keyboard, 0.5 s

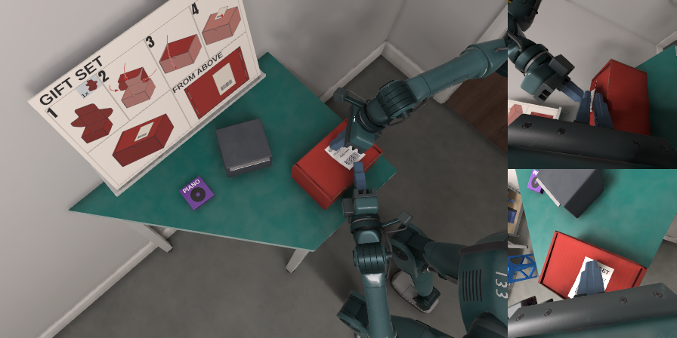R 185 938 386, -42 90 -9, 21 19 96, 0. L 231 934 322, -2 13 99, 12 99 -12, 8. Base. Camera 1045, -1 94 33, 100 1 0

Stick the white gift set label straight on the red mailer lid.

R> d10 r9 s10 L> a42 r11 s62
